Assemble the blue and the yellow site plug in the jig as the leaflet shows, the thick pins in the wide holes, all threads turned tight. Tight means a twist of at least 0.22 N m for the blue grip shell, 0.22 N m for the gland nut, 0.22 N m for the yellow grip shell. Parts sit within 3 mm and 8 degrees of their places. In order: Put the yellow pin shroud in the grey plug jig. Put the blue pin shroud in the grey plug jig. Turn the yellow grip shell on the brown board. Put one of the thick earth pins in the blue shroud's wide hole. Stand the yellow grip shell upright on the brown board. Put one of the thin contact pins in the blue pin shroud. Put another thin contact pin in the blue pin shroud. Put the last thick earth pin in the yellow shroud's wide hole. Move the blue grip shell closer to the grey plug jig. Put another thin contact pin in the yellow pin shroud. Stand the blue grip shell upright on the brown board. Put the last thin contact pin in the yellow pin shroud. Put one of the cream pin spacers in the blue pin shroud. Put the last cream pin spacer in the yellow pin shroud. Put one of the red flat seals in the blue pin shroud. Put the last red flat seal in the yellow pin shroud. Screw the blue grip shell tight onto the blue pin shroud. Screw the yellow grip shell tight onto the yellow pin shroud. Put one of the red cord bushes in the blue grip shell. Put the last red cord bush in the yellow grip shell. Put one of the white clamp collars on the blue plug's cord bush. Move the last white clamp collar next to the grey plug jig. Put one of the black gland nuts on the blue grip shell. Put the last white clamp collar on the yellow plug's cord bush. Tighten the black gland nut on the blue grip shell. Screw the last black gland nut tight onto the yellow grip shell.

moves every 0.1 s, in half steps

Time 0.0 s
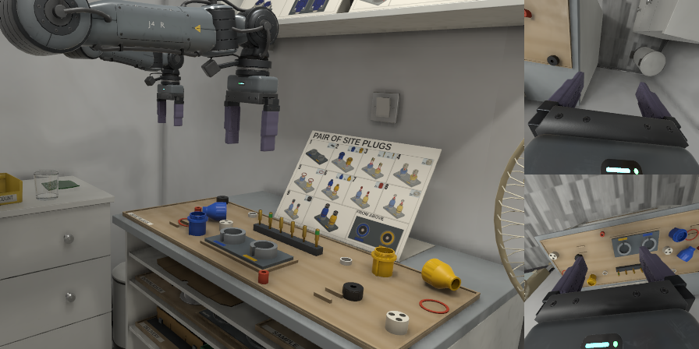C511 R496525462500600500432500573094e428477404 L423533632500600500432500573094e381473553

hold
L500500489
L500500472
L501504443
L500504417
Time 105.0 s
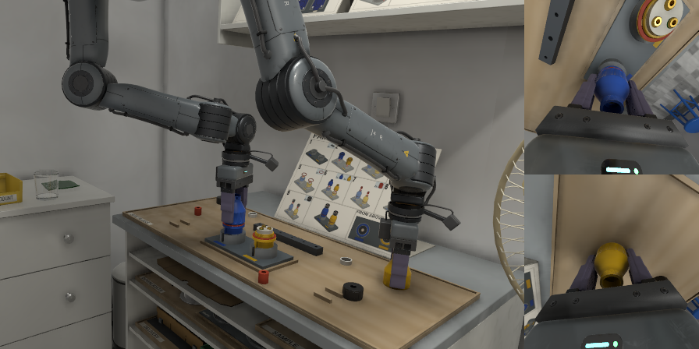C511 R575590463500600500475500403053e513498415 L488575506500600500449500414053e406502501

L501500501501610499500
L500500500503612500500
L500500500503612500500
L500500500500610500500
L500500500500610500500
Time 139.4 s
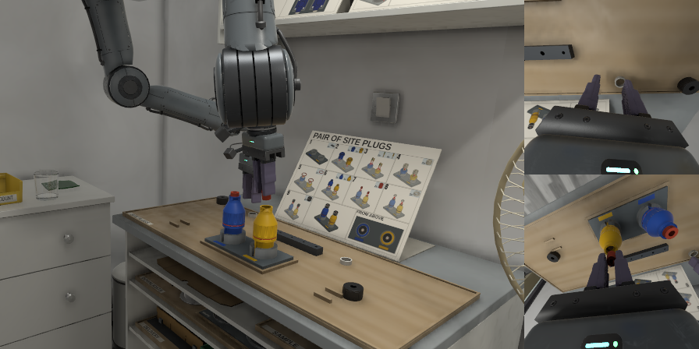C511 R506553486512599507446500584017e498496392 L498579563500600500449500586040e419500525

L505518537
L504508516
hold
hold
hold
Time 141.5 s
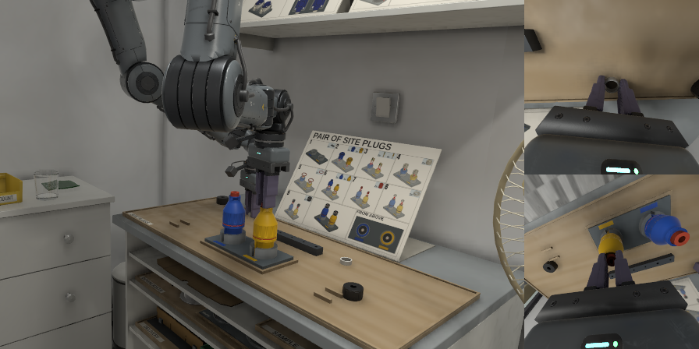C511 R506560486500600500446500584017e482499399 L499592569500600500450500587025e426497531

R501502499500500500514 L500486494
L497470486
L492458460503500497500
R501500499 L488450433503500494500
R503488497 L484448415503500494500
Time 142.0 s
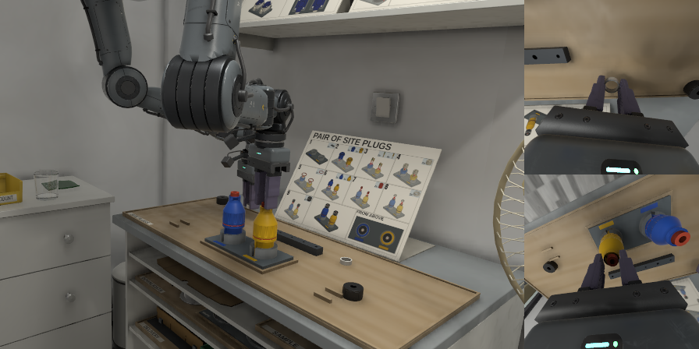C511 R506560486500600500446500584031e482499399 L497581558503600502450500587025e417501524

R510476502500498500512 L484448412504500493500
R540480503500494500500 L484448412504500493500
R566494502500492500500 L484448412504500493500
R581518502500490500500 L485448411504500493500
R582538504500490500500 L485448411503500494500
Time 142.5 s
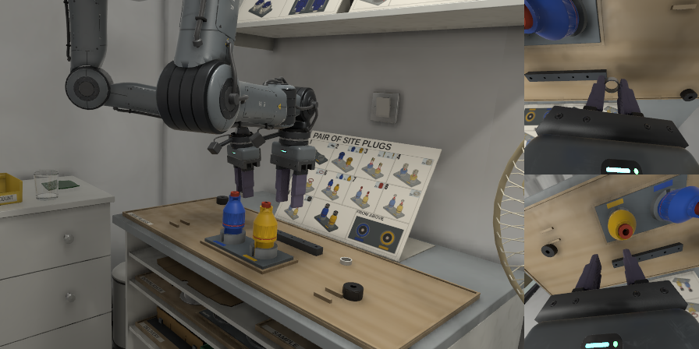C511 R521560486499600500440499580041e479500405 L493566534510599506450499587025e399502517

R581548502499490499500 L484448412501500493500
R582550504500490497500 L485450414503500492500
R582552504501490499500 L485458411504500493500
R581552502500490500500 L485466414504502493500
R578550502499490499500 L488478433
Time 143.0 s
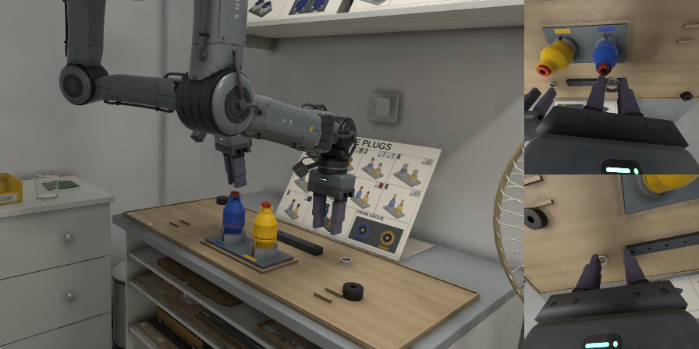C511 R543574487499600500433500574041e484502419 L489555510517598510451500587025e392500528

R572546502500492497500 L492490457500500497500
R554532501501494499500 L497496477
R534520500500496500500
R514510500
hold
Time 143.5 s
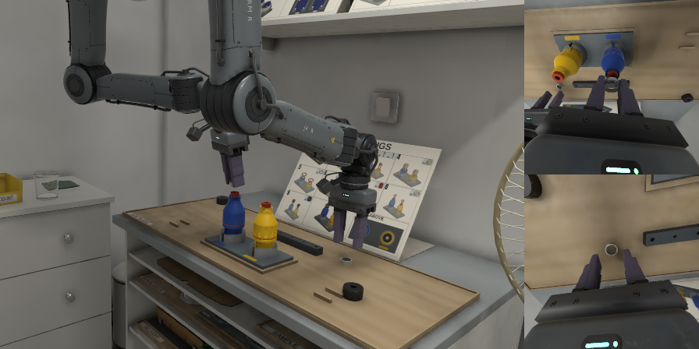C511 R554581488500600500430500571041e492502426 L488554506518598510450500587025e393500531

hold
R500514500 L496510499
R500528500 L494520497
R499538499 L496520499
R500540500e514500503 L499512499
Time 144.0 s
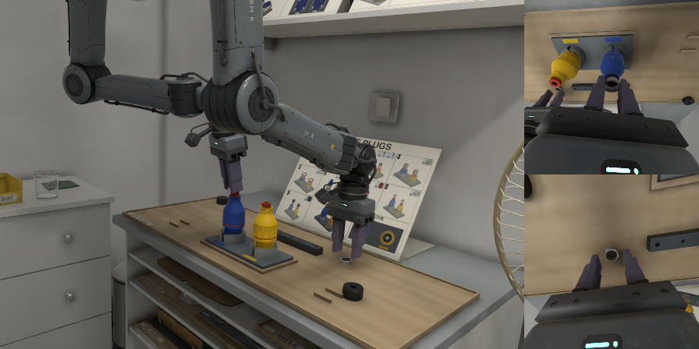C511 R554588487500600499430500571041e493502427 L487557506518598510450500587025e393500531

R500532500e513500502 L500506500
R501520499500500500460e507498501 L501504501
R500510500 L503502503
L506500503
L504502501499500501500
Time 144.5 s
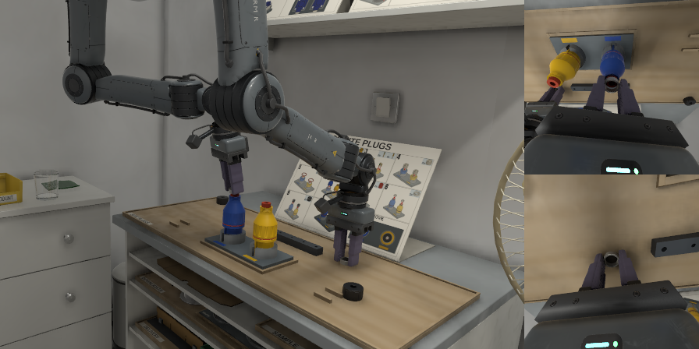C511 R554591487500600500430500571027e495502428 L488558506518598510450500587025e393500531

L503506500497500506500
L501510499490500521500
L500512500483500534500
L497510497487500524500
L497504500496500507500
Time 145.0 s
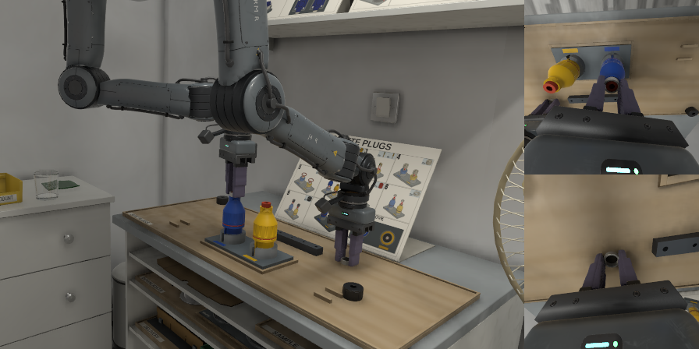C511 R554591487500600500430500571026e495502428 L488560506500600500450500587025e397502514

hold
hold
hold
R497486500501500499500 L500500500501500501512
R489468500
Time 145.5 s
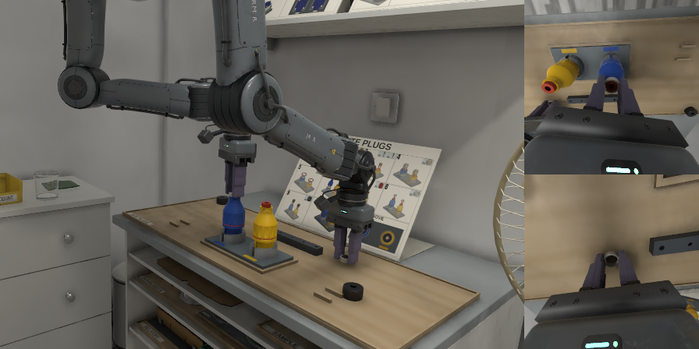C511 R553589488501600500430500571026e494502427 L488560506500600500450500587025e397502514

R465454498503500497500 L500500500500500500500
R441442499506500494500 L500498500
R426438496506500494500 L499484504
R424436496506500494500 L498472516500498500514
R424436499507500493500 L495478549500496500500
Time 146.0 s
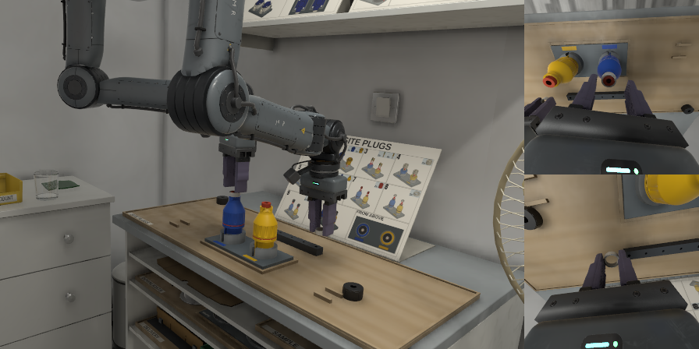C511 R536572487506600506430500571026e482502414 L488557509500600500450500586051e397502514

R422436498507500493500 L488494582500494500500
R422436498506500494500 L485510599500492500500
R421438499507500493500 L486520603500492500500
R419448501507500493500 L485528602500494500500
R419460498507498493500 L486530600500494500500
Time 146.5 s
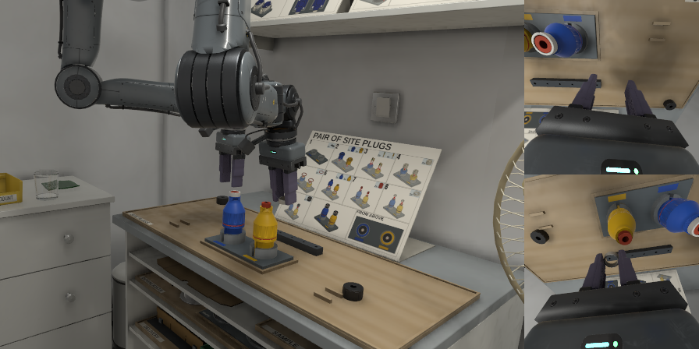C511 R514556486513598512430501571026e487497393 L483561536500600499444501583051e396502511

R436476498 L486532603503492500500
R459490498504500499500 L488530602503492500500
R476496501 L483530603501492501500
L485532602500492500500
L488530602501492499500
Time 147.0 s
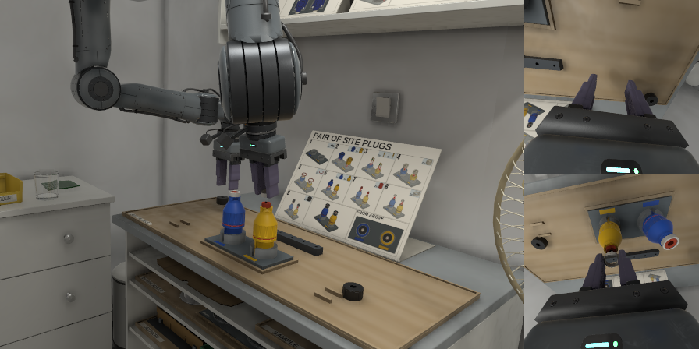C511 R507554486515598515430500571026e500494388 L479570564500600499438501578051e404502513

L486530603501492499500
L485530602501494501500
L486530600501492501500
L486530600501492499500
L485528593501494499500
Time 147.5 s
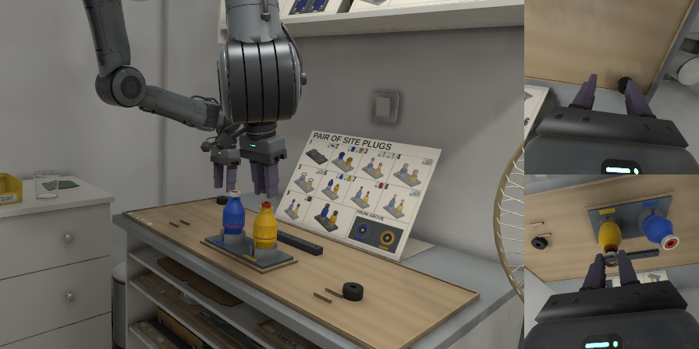C511 R507554486515598515430500571026e500494388 L475579592500600499433501574051e415501526

L488520571501494501500
L492512547
L498508521
L499504507501500499500
L500500500
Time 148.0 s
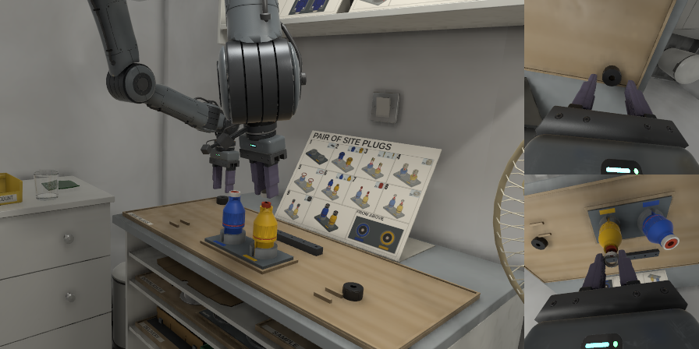C511 R507554486515598515430500571026e500494388 L473581601500600500431500572051e418498534

hold
R500502500
R497510497 L500512500
R496518496 L499526501
R497518497 L499536501e504494518
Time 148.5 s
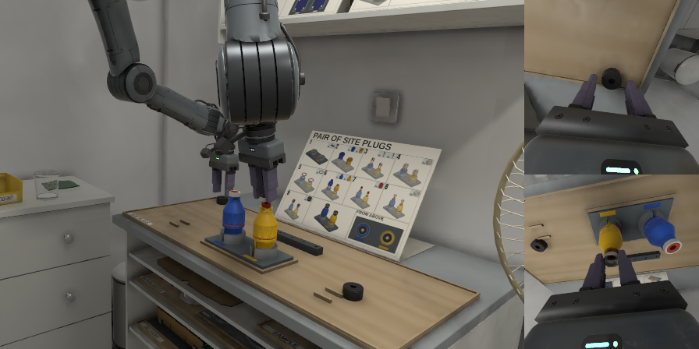C511 R506557485515598515430500571026e499494388 L473585601500600500431500572051e419498535

R500512500 L500538500e505492520
R501506501 L500530500e508494514
R501502501 L501520499500500500460
R503502503 L500510500500500500460
R504502504 L499502501500500500460
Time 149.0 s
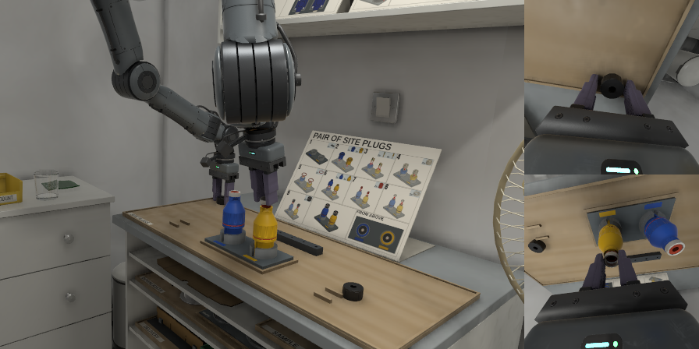C511 R507558486515598515430500571026e498494388 L473591601500600500431500572041e420497539

R503502503499500501500 L499500501500500500460
R501506501494500506500 L500500500500500500463
R500510500483500517500
R499512499474500525500
R497510500480500520500
